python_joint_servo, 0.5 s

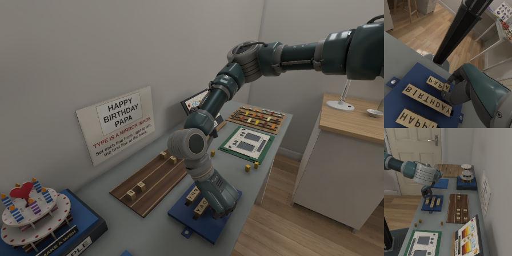R joints 78 34 -112 101 105 -73 -100, 363 -80 839, 8 -13 -99, -95 28 -11, 8, tips 15 31 124, 15 63 125, 7 46 62, -10 42 56, -22 42 51. Torso joints 750. Base. Camera 344 265 1284, 24 -84 -49, -96 -28 1
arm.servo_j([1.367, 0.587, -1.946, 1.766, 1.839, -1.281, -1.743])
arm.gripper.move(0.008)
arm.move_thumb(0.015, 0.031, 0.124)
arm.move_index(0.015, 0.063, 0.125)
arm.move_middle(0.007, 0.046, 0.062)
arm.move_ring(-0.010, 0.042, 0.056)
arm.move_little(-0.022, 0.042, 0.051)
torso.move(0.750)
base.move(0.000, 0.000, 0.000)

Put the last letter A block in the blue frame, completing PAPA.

arm.servo_j([1.313, 0.614, -1.903, 1.687, 1.935, -1.307, -1.898])
arm.gripper.move(0.000)
arm.move_thumb(0.016, 0.042, 0.121)
arm.move_index(0.017, 0.052, 0.122)
